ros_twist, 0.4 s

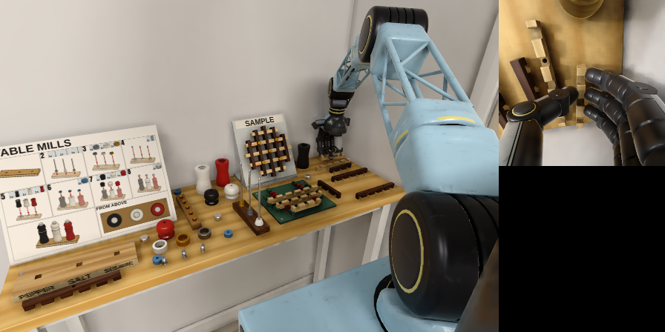R 850 -429 43, 8 -1 -100, 99 -13 8, 6, tips 0 -17 175, 30 12 178, 0 13 178, -30 14 178. Base. Camera -73 313 547, 83 -34 -44, -38 -93 -1

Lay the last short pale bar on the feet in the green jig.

twist: {linear: {x: -0.059, y: 0.067, z: 0.156}, angular: {x: 0.00, y: -0.01, z: 0.04}}
gripper: {position: 0.000}
thumb: {thumb_x: 0.000, thumb_y: 0.000, thumb_z: 0.000}
index: {index_x: 0.000, index_y: 0.000, index_z: 0.000}
middle: {middle_x: 0.000, middle_y: 0.000, middle_z: 0.000}
ring: {ring_x: 0.000, ring_y: 0.000, ring_z: 0.000}
cmd_vel: {linear: {x: 0.000, y: 0.000}, angular: {z: 0.000}}
